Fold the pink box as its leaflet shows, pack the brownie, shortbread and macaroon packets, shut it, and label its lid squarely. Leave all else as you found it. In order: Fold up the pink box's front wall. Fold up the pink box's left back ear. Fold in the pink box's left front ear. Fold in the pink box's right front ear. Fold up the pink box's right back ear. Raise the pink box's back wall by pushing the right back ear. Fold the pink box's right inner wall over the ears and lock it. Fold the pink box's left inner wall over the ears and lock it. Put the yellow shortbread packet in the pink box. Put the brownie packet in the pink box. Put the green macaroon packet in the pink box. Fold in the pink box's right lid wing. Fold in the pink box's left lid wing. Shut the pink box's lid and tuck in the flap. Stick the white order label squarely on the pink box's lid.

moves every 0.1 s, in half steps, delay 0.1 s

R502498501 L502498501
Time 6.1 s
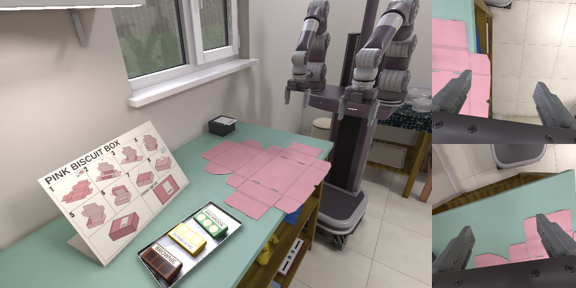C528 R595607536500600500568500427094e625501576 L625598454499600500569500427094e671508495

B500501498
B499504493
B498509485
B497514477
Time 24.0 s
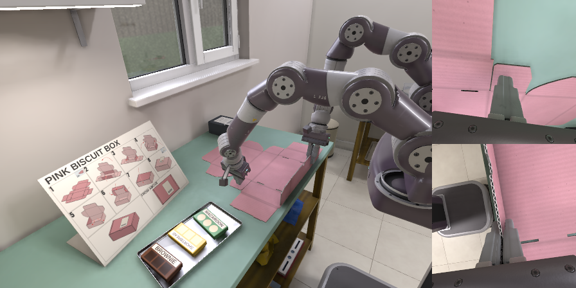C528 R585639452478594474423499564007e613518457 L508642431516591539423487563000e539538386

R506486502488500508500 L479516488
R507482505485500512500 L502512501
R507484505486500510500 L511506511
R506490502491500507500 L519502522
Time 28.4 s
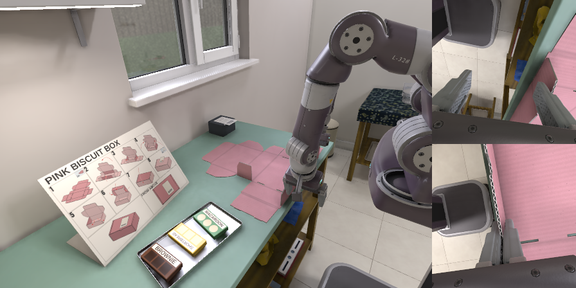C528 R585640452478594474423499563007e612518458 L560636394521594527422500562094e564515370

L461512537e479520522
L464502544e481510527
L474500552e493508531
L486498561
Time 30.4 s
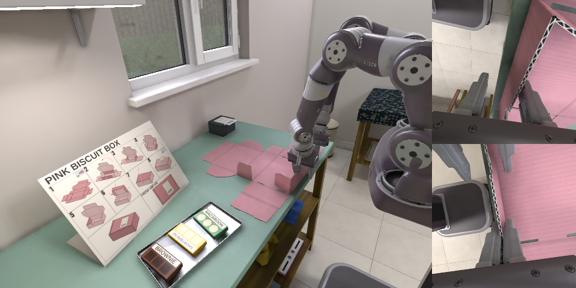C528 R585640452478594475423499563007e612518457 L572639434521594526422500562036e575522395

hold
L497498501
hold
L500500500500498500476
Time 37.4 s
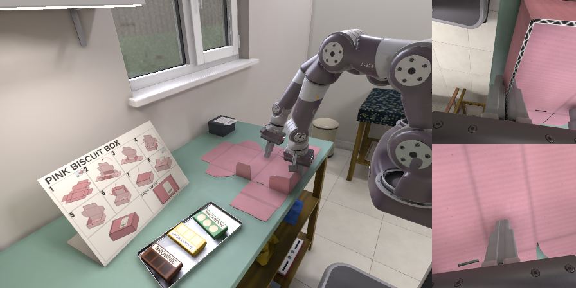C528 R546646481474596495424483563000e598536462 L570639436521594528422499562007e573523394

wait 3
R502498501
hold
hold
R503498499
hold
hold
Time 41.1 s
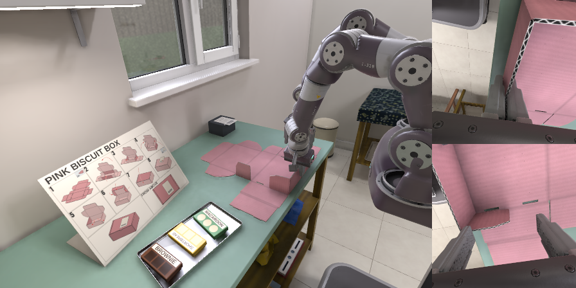C528 R579630472500600500423500563094e610513454 L570639436520594528422499562007e573523395

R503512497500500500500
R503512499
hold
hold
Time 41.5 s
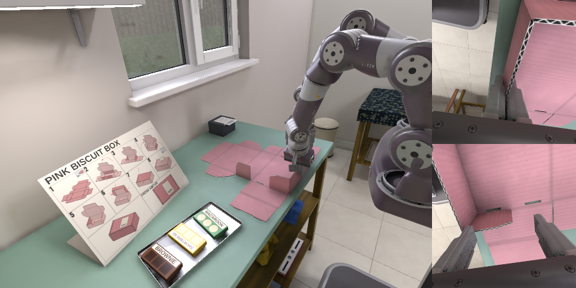C528 R579630471501600499422501563088e610513454 L570639436520594528422499562007e573523395

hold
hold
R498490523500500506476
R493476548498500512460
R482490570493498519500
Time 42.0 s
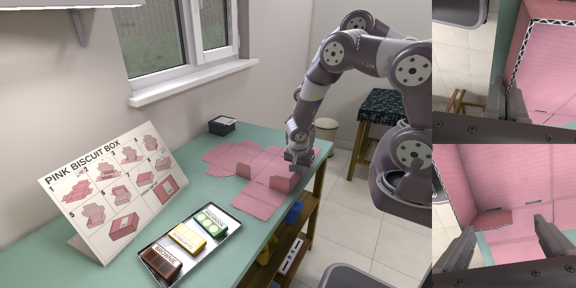C528 R579630472500600498422501563076e610513455 L570639436520594528422499562007e574523395

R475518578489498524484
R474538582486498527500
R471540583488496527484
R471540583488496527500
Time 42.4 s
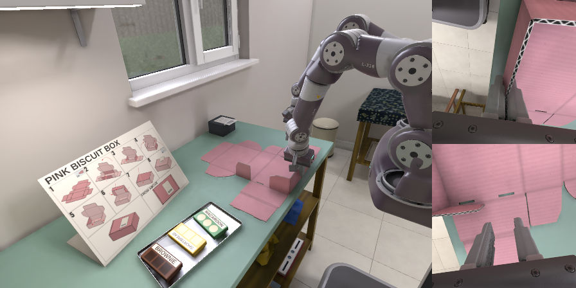C528 R575632488485598491422494562032e614519466 L570639436521594528422499562007e574523395

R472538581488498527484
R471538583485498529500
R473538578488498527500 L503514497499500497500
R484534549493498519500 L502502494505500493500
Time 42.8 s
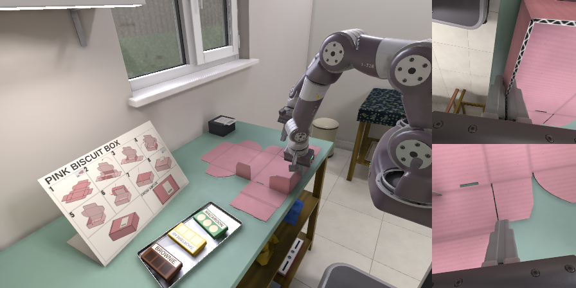C528 R569640505468593480423486562000e616534481 L570639436521594528422499562007e573523395

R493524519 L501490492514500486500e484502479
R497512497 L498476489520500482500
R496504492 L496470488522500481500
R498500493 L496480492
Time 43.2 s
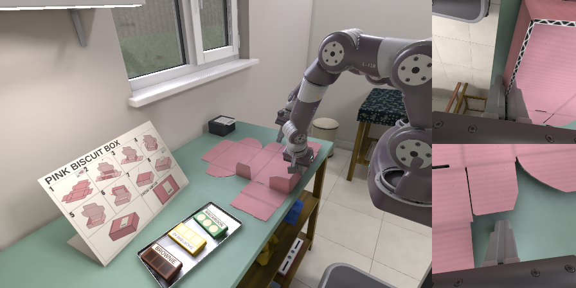C528 R567645512461589477423482561000e618543486 L569637435526590534422499563007e572522391

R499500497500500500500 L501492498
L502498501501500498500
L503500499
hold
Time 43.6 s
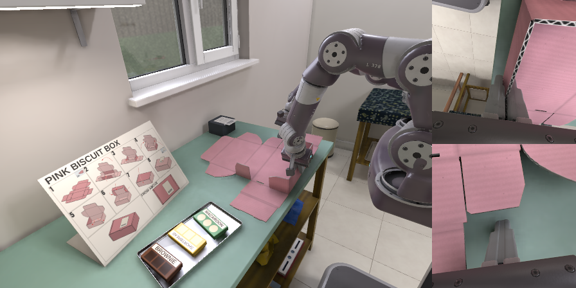C528 R567646511461589477423482562000e617544486 L569634434530587539422499562007e570522388

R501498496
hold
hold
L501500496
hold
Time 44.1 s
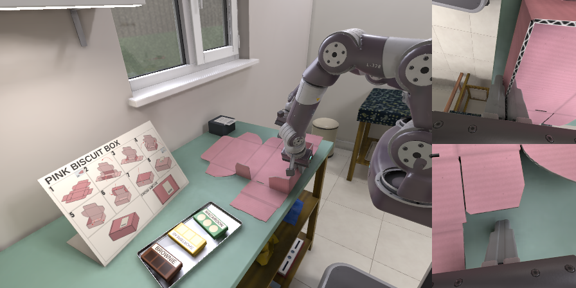C528 R567646511461589477423482562000e617544486 L569634434530587539422499563007e570522388

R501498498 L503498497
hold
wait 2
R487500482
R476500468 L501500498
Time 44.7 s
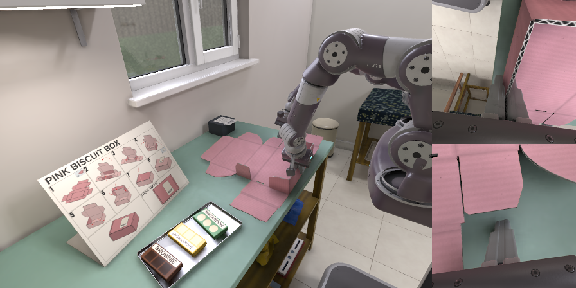C528 R567646511461589477423482562000e617544486 L569634434530587539422499563007e571522388

R478496468 L503508499496500500500
R485490477 L504514501492500505500
R489484483 L506518502488500508500
R490478481 L507518505488502508500
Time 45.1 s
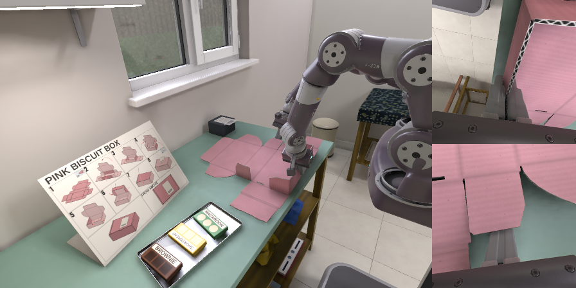C528 R562645506461589477423482562000e615542483 L569636434528589536422500562007e571522390

R486470474 L507518505488502508500
R479464464 L505518504491502507500
R472460460 L503512503
R467466456 L503510499497502501500
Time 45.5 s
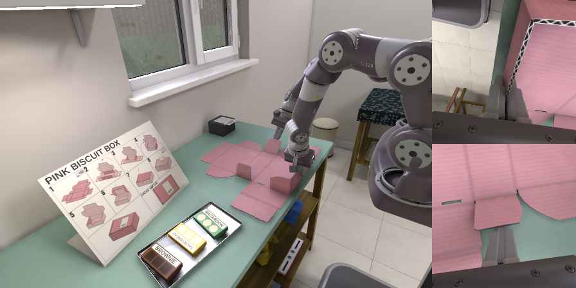C528 R559640501461589477423482562000e613537479 L570639435522594528422500562007e573522394

R462480452501500498500
R458494448503500497500
R458512448507502494500
R462528452512504490500
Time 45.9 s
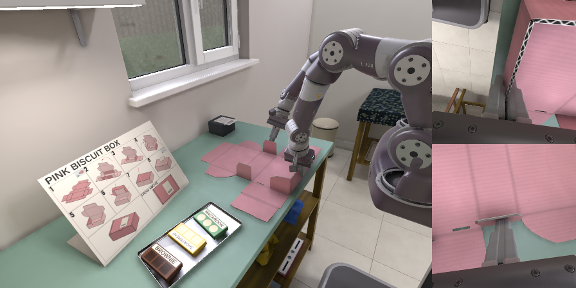C528 R552635491462590478423482561000e608532472 L570639435521594528422499562007e573522395

R472542462516504487500
R480546473518504487500
R488538485515502488500
R496522494512502492500
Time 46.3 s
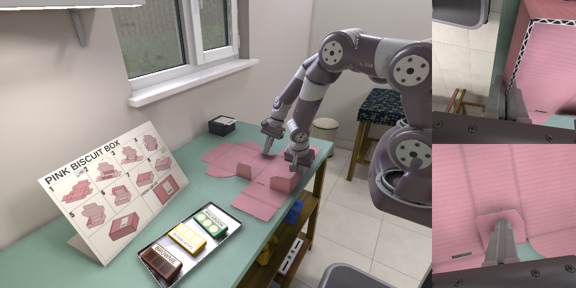C528 R545643483470595489423483562000e601536465 L570639435521594527422499562007e573522395

R498508499508502495500
hold
R501500498500500500500
hold
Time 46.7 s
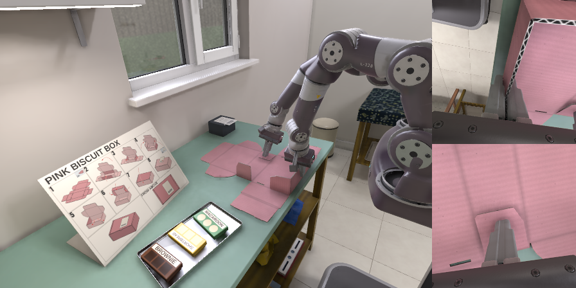C528 R545646482474596495423482562000e598537462 L570639435521594527422499562007e573522395

hold
R501496496496500492540 L503512499
R501490496496500483540 L503514499
R503486499501500479540
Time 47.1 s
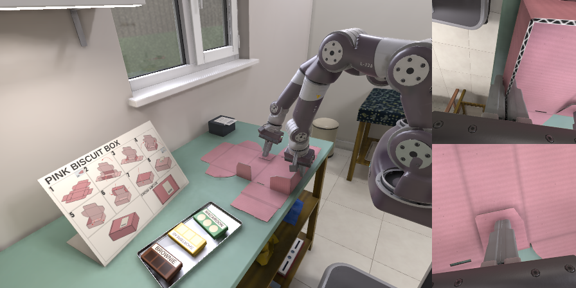C528 R544646482475597494423484562013e598538462 L570639435521594527422499562007e573522395

R504484506507502481540
R514488520511502483540
R526492533511502483514
R535498543511500487500
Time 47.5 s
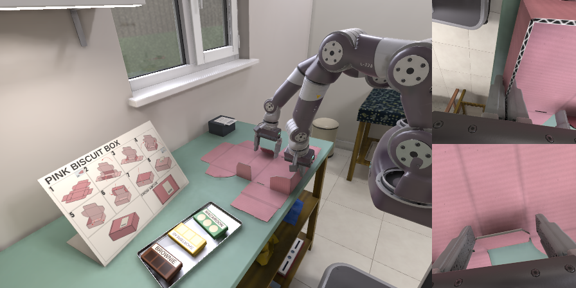C528 R546643483489599497422493562093e596538460 L570639435521594527422499562007e573522395

R542504543509500493500
R533506525
R521504506
R515498493501500498500
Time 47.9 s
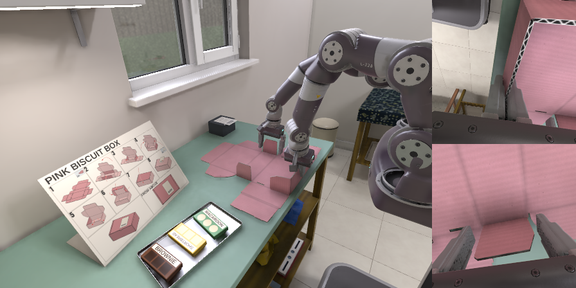C528 R553644491495600503422494562094e598538463 L570639435521594527422499562007e573522395

R515488488
R516476487
R518468485
R522464481
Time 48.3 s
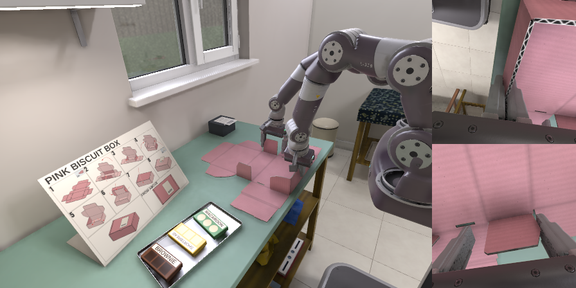C528 R556642489495600504422494562094e599534462 L570639435521594527422500563007e573522395

R527462478
R533462474497500497500 L502514501
R539464470496500494500
R543470465495500492500
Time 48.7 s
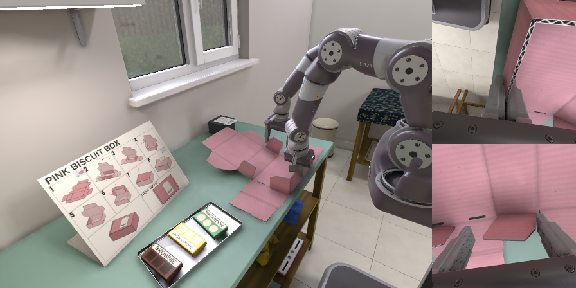C528 R560634486495600504422494562094e603525459 L570639435522594527423500564007e573522395

R546476462493500491500
R549484461493500491500
R551492461494500493500
R546498464
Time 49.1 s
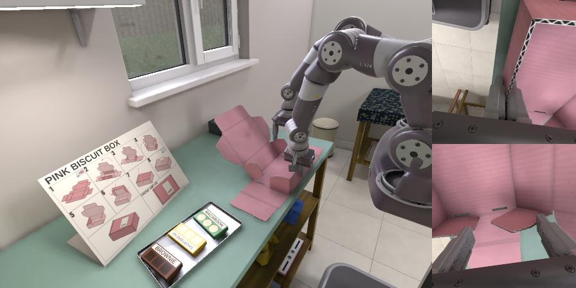C528 R569628479499600501422498562094e607517456 L570639435522594526423500564007e573522395

R540504468
R528510476
R518516485500500500500
R508520495
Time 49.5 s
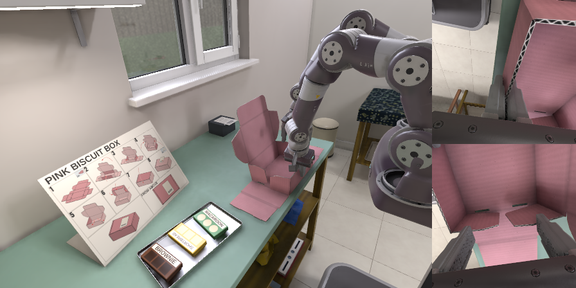C528 R576628473500600500422500562094e610513454 L570639435522594527423500564007e573522395

R505520498498500499494
R503518499497500497500
R502516501
hold
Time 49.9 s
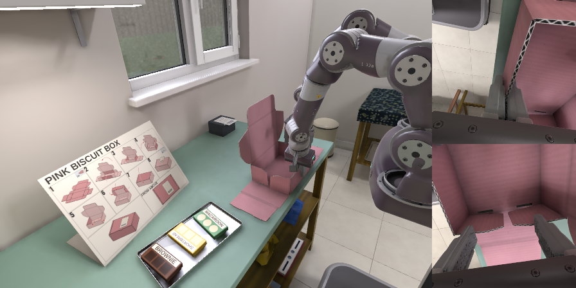C528 R578630472498600501422498562088e610513453 L570639435521594527423499564007e573522395

hold
R502514501496500494500
R502514501496500494497 L499514502498496499523
L499508502
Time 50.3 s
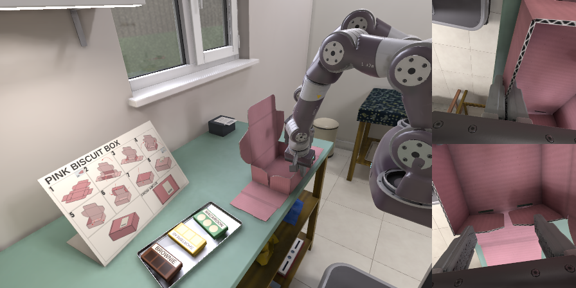C528 R578630472499600501422498562087e610513453 L570639435521594527423499564007e573522395

L498498499498496499527
R499514502497500497500 L486452491500496500500
L476420478498490499504
L469426475494472500500
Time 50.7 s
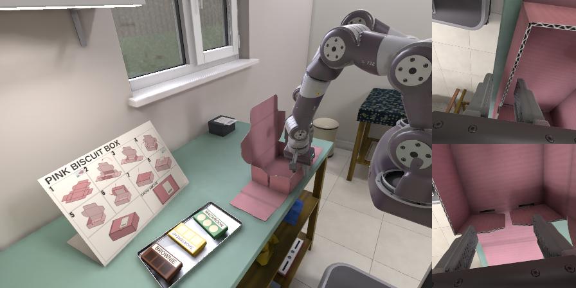C528 R578630472500600500422500562084e610514453 L569634433521594527421500561038e573520394

L463452478487454500503
L462476482484440498500
L463488486482434497504
L464494489481432499500
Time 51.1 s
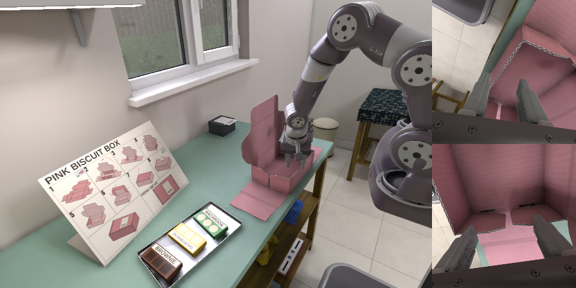C528 R578630472500600500422500562084e610514454 L561625429513596525405505531045e573509388

L464496487481432499503
L464498487483432500500
L462498488483430500504
L464498489484432498500
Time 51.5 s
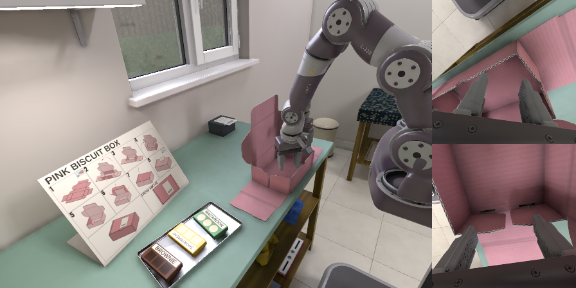C528 R578630472500600500422500562084e610514453 L554624426504599517402507482052e571506391

L464498489482432497500
L466502489483436500500
L466510494485440501500
L466530500487452500500
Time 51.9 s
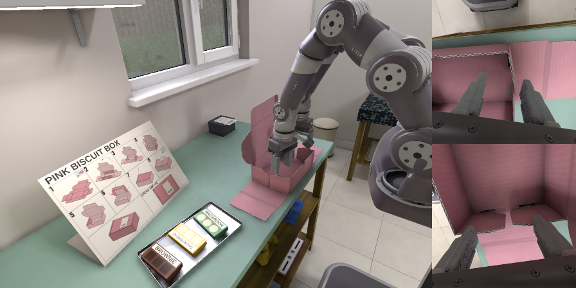C528 R578630472500600500422500562084e610514453 L547624424500600506421503439052e569507393

L467552509492466499500
L468570518496482500500
L473576520
L484550513
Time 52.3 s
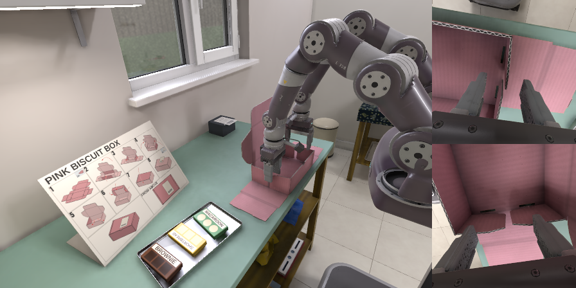C528 R578630472500600500422500562084e610514453 L540636426500600500435500424052e562516399

L495520507
hold
hold
hold
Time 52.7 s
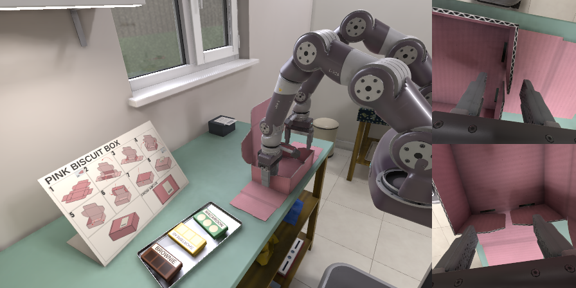C528 R578630472500600500422500562084e610514453 L538640427500600500435500424052e559522402

hold
L499498502
hold
hold
L499500502
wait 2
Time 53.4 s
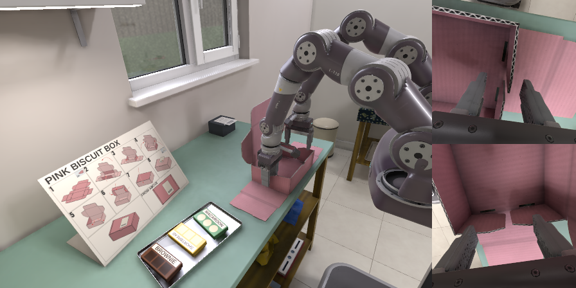C528 R578630472500600500422500562084e610514453 L538640427500600500435500424052e559522402

L501524503500500500476
L500546504500500500462
L499544504
L499526502500500500486
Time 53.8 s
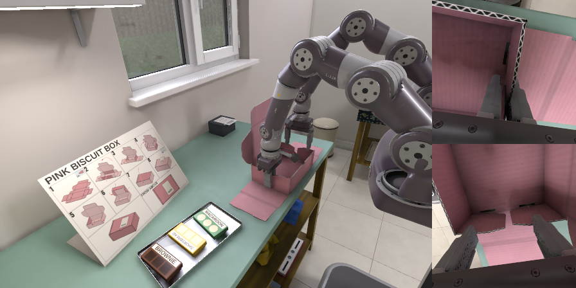C528 R578630472500600500422500562084e610514454 L538646428500600500435500424014e558526404

L500512500
hold
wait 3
R500510500
R500492500
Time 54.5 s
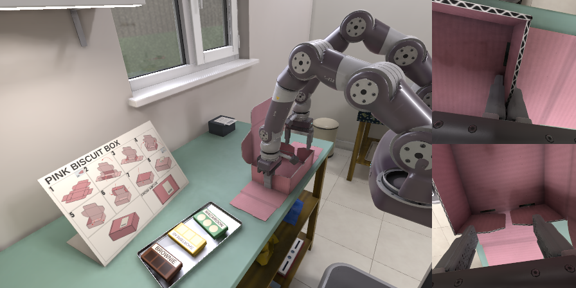C528 R578630472500600500422500562084e609514454 L538647428500600500435500424006e557528405

R504472501498500499469
R523460513499496502500
R544462525499488502477
R550482538499466508500 L503508499
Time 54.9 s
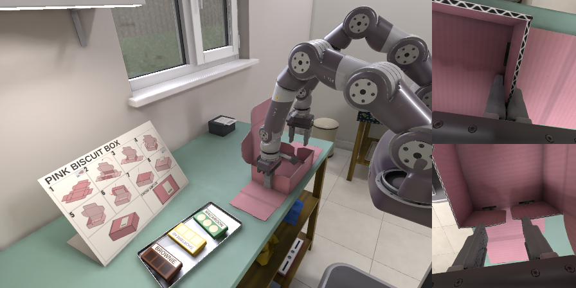C528 R580626473500600500421500561053e613510453 L538647428500600500435500424006e558528404

R548502548501444515492
R545514551501434520500
R542516552501432520492
R539516549501432520500
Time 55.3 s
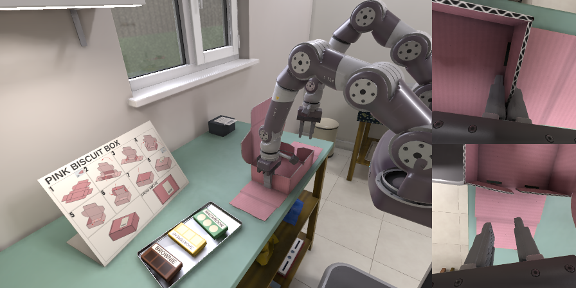C528 R590625482491600498406492532032e622508459 L538647429500600500435500424006e558528405

R539516549501430520492
R539516549503430520500
R538518548503430520493
R536518547501430520500 L501508496
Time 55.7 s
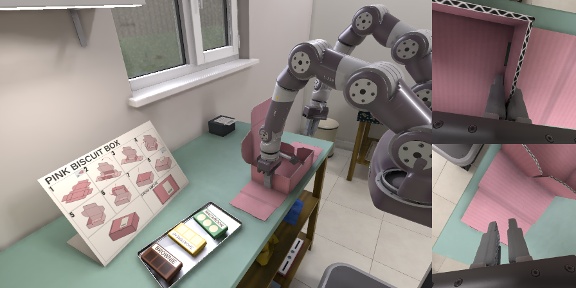C528 R598628493479597491404478485016e630512470 L538647429499600501435500424006e558528405

R537518550501430520491
R537518550501432520500
R535516545502436518500
R525514531502460511500 L502502494504498495500
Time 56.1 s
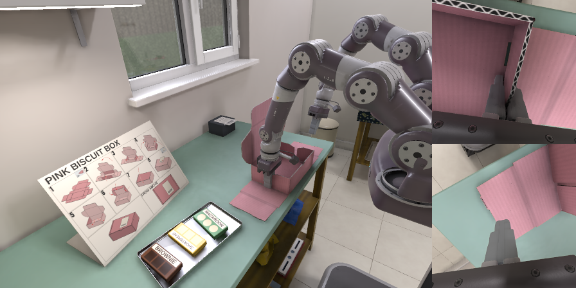C528 R606632503472594479427465442000e637520481 L538647429499600501435500424006e558528405

R512512513502484505500 L502496494509498488500
R500506500 L500490494512500485500
R495502490 L500484496514500486500
R489502483 L500482496515500488500
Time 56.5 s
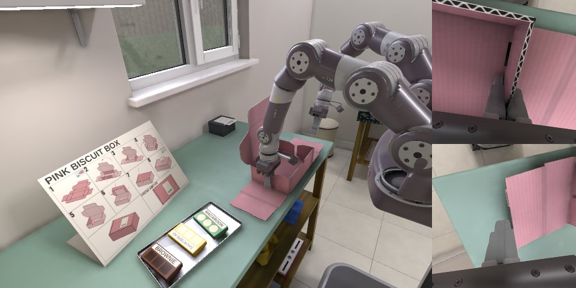C528 R609635508471592475441462429000e640525485 L538647428505600505436507424006e556527402

R485502477 L499484497514500490500
R479500471 L499490497509500493500
R475500469
R482500479 L501498498
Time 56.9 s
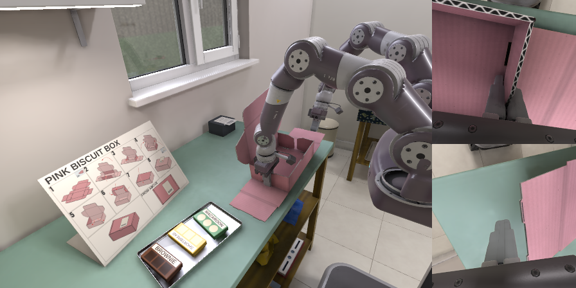C528 R606636504472593475440462429000e637524483 L538644428512598514437518425006e553525398

R493500489
hold
hold
L503498499503500499500
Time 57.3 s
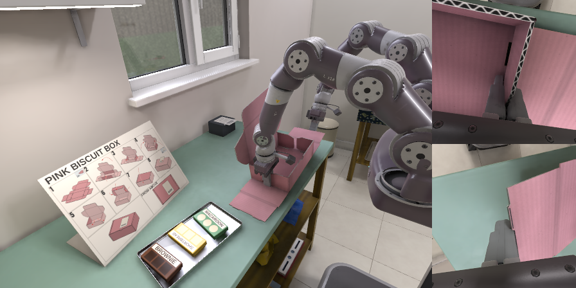C528 R603636501472593475440463429000e636524482 L538644428512598514437518425006e553525398

hold
hold
R500498496
hold
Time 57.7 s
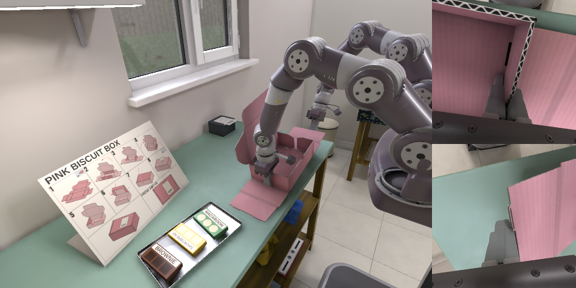C528 R603636501471593475440462429000e636524482 L538644428512598515437519425006e553525398

hold
hold
R496496492 L501504498494500504500
R492494488 L501510498490500509500
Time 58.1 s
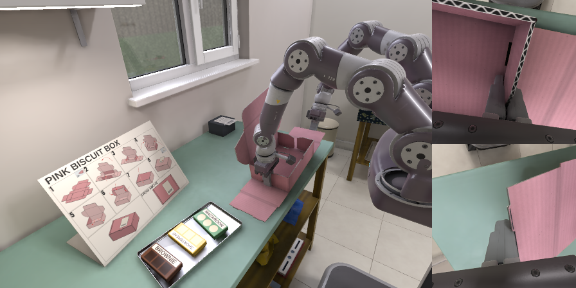C528 R603636501471593475440462429000e636523482 L538644428512598514437519425006e553525398

R488490485 L502514501488500510500
R487486482 L502514501488500510500
R485478477 L502512501487500512500
R480470473500500500525 L502512501489500513500
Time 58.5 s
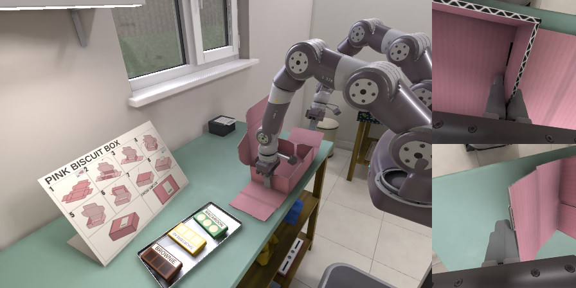C528 R601634498472593475440462429000e634522480 L538647428505600505436507424006e555527402

R478460473503500497500
R477454470507500494539 L503506497496500500500
R473456464510500491500
R465460457512500490526
